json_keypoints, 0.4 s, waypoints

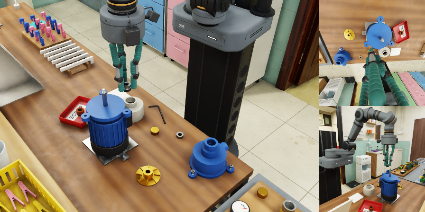R 573 118 224, 1 0 -100, 56 -83 1, 22. Base. Camera 1048 639 732, -58 -50 -64, -66 75 1
{"arm": {"points": [572.0, 118.2, 343.5, 561.5, 136.0, 223.4, 585.2, 100.9, 223.6]}, "base": [0.0, 0.0, 0.000]}

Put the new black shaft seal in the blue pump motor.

{"arm": {"points": [610.3, 79.3, 358.0, 601.3, 95.3, 237.9, 622.3, 64.1, 238.1]}, "base": [0.0, -0.1, 0.000]}
